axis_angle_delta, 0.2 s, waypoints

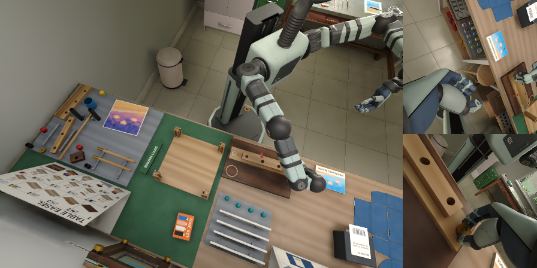R 511 -232 44, 0 0 -100, -76 66 0, 19, tips 11 22 105, 20 53 106, 5 53 105, -8 34 54. L 475 141 244, -32 -91 -27, -39 -14 91, 20, tips 12 -23 105, 18 -55 105, 3 -55 105, -10 -56 102. Base. Camera 439 -750 962, -33 26 -91, 57 82 3

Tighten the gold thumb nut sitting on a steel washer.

right position: 0.0 0.1 0.0; rotation: 0.00 0.00 -1.00 25.5; gripper: 0.4; thumb: 0.2 1.3 -0.4; index: -0.2 -0.9 -0.3; middle: 0.0 -0.6 -0.2; ring: 0.0 0.0 -0.2
left position: -0.1 -0.1 0.0; rotation: 0.93 -0.36 0.01 0.1; gripper: 1.9; thumb: 0.0 0.0 0.0; index: 0.0 0.0 0.0; middle: 0.0 0.1 0.0; ring: 0.0 0.0 0.0
base: 0.0 0.0 0.0
